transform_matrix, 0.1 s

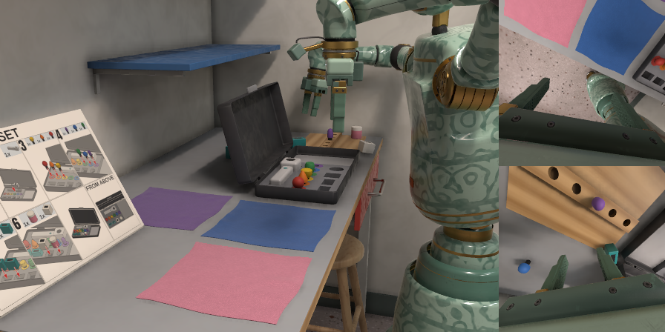R 437 -513 124, 17 10 -98, -51 86 0, 52. L 383 376 267, 0 0 -100, 0 -100 0, 110. Base. Camera 438 1433 469, 11 -96 -27, -99 -11 -1
right matrix: -0.846 -0.505 0.171 0.437 -0.495 0.863 0.100 -0.513 -0.198 0.000 -0.980 0.124; gripper: 0.052
left matrix: 1.000 0.001 0.000 0.383 0.001 -1.000 0.000 0.376 0.000 0.000 -1.000 0.267; gripper: 0.110
base: 0.000 0.000 0.000

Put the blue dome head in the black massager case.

right matrix: -0.906 -0.356 0.228 0.458 -0.349 0.935 0.071 -0.545 -0.239 -0.015 -0.971 0.121
